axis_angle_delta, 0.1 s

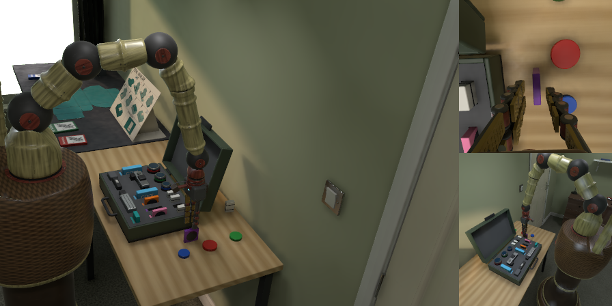R 543 -154 95, 0 0 -100, -11 -99 0, 31. Base. Camera -272 -1370 1209, 54 69 -48, 82 -57 10

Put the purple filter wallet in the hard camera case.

position: -0.3 -0.2 -2.3; gripper: 0.7
base: 0.0 0.0 0.0
